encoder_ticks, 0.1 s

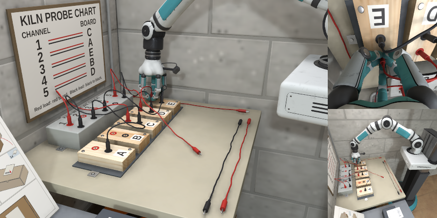R joints 10 57 75 7 50 -59, 694 -83 51, -1 10 -99, 71 70 6, 9, tips 0 -13 145, 11 -4 145, 6 11 144, -7 10 145, -12 -4 143. Torso joints 767. Base. Camera 34 858 468, 50 -78 -38, -84 -54 0
2159,2698,2897,2132,2618,1376,9,0,-13,145,11,-4,145,6,11,144,-7,10,145,-12,-4,143,767,0,0,2048

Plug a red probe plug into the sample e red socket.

2158,2698,2899,2133,2617,1375,9,0,-13,144,11,-4,144,6,11,143,-7,10,144,-12,-4,142,767,0,0,2048
